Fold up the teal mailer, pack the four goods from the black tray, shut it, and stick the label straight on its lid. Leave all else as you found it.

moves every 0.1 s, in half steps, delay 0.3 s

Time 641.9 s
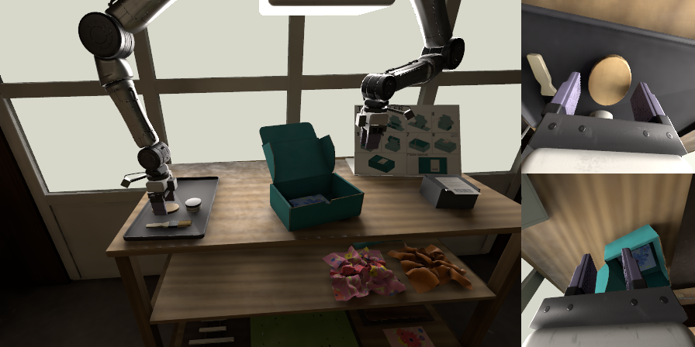C525 R587572453500600500498500400040e654505494 L418617434500600500498500600077e402490439

hold
hold
L500500500
hold
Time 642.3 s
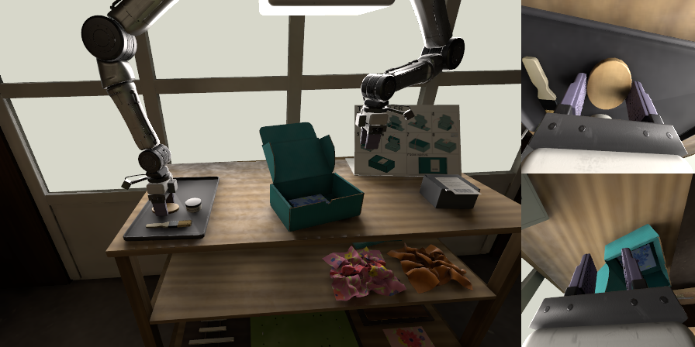C525 R587572453500600500498501400040e654505494 L418618434500600500498500600060e403492439

hold
L500482500
L500460500
L497424500
L503396500501496499500
L524378490501486499500e453400492
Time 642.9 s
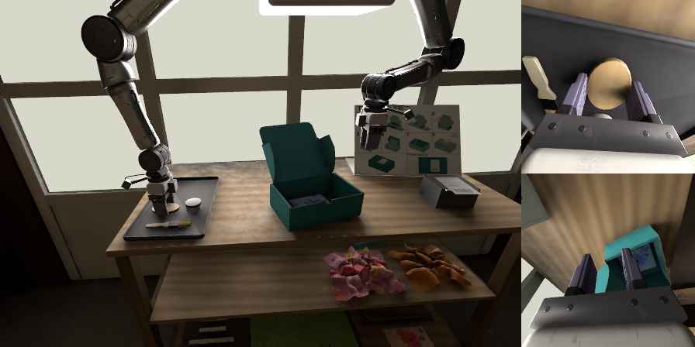C525 R587572453500600501498501400040e654505494 L418617434500600500498500600059e403491439

L553384480500472500500
L592422469500452500500
L621462458499436499500
L639488451501426499500
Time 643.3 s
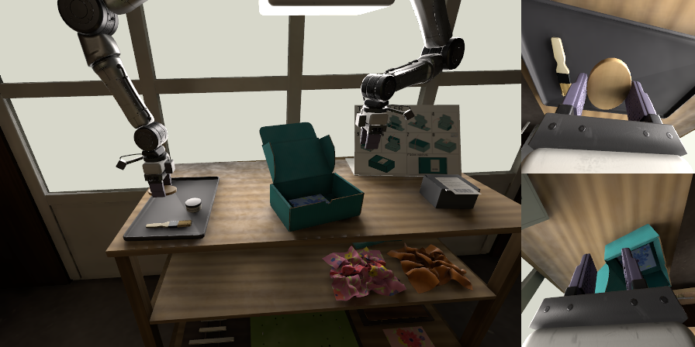C525 R587572453500600501498501400040e654505494 L420598434500600500495500600059e394474438

L639496451501426499500
L636500451500426500500
L638500452500426500500e556582454
L639500457500426500500e566582450
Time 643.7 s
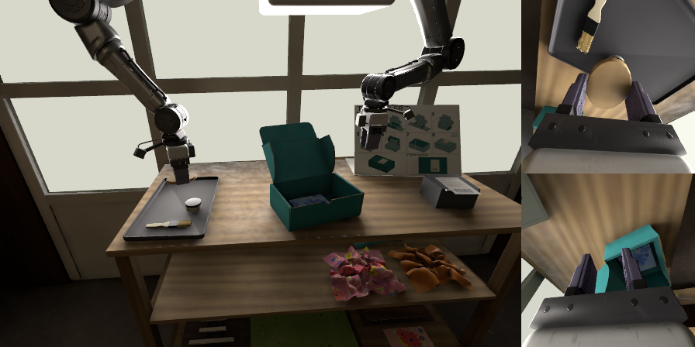C525 R587572453500600500498500400040e654505494 L442587426500600500455500589059e394474433

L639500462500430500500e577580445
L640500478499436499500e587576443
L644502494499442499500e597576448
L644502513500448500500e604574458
